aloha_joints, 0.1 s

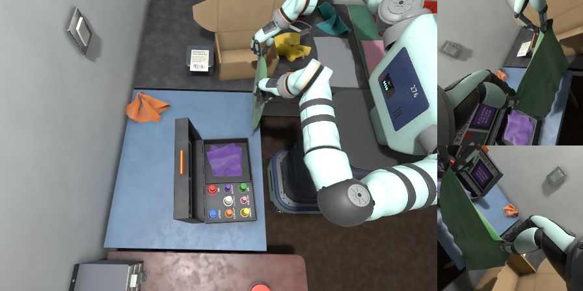R joints 65 84 -52 133 87 -81 83, 441 -227 242, 0 1 -100, 98 20 0, 0, tips 15 31 106, 19 42 105, 3 41 105. L joints 95 39 -74 114 85 -85 93, 442 -42 242, 0 0 -100, -85 53 0, 0, tips 13 -32 105, 18 -40 105, 4 -41 106. Torso joints 265. Base. Camera 600 379 870, -2 -39 -92, -100 1 2
[1.655, 0.684, -1.296, 1.986, 1.478, -1.480, 1.627, 0.00, 0.013, -0.032, 0.105, 0.018, -0.040, 0.105, 0.004, -0.041, 0.106, 1.134, 1.461, -0.900, 2.320, 1.524, -1.412, 1.441, 0.00, 0.015, 0.031, 0.106, 0.019, 0.042, 0.105, 0.003, 0.041, 0.105, 0.265, 0.000, 0.000, 0.000]

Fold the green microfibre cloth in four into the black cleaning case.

[1.650, 0.695, -1.295, 1.995, 1.479, -1.479, 1.622, 0.00, 0.015, -0.061, 0.092, 0.015, -0.023, 0.096, 0.004, -0.030, 0.100, 1.132, 1.466, -0.898, 2.318, 1.526, -1.407, 1.432, 0.00, 0.013, 0.036, 0.104, 0.017, 0.036, 0.103, 0.003, 0.041, 0.104, 0.265, 0.000, 0.000, 0.000]
